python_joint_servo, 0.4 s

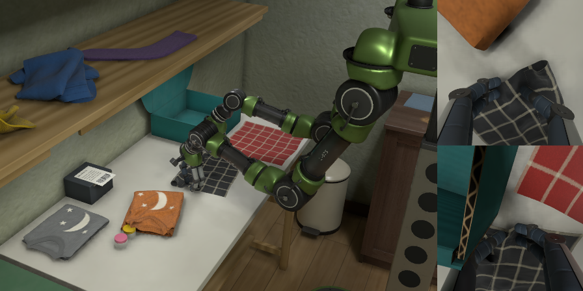R joints -8 24 81 12 -66 161, 668 -115 17, 0 0 -100, -90 -44 0, 15, tips 0 -16 145, 12 16 146, -12 16 146. L joints -9 19 88 12 -69 162, 635 112 17, 0 0 -100, 90 -44 0, 31, tips 0 25 145, 12 -23 147, -12 -24 147. Torso joints 557. Base. Camera -133 1438 1040, 39 -78 -49, -89 -46 3
right.servo_j([-0.142, 0.416, 1.409, 0.214, -1.155, 2.815])
right.gripper.move(0.015)
right.move_thumb(0.000, -0.016, 0.145)
right.move_index(0.012, 0.016, 0.146)
right.move_middle(-0.012, 0.016, 0.146)
left.servo_j([-0.156, 0.333, 1.537, 0.207, -1.201, 2.833])
left.gripper.move(0.031)
left.move_thumb(0.000, 0.025, 0.145)
left.move_index(0.012, -0.023, 0.147)
left.move_middle(-0.012, -0.024, 0.147)
torso.move(0.557)
base.move(0.000, 0.000, 0.000)

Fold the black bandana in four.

right.servo_j([-0.143, 0.417, 1.404, 0.213, -1.155, 2.815])
right.gripper.move(0.000)
right.move_thumb(0.000, -0.003, 0.141)
right.move_index(0.012, 0.005, 0.143)
right.move_middle(-0.012, 0.005, 0.143)
left.servo_j([-0.156, 0.328, 1.534, 0.207, -1.192, 2.831])
left.gripper.move(0.034)
left.move_thumb(0.000, 0.025, 0.146)
left.move_middle(-0.012, -0.026, 0.148)
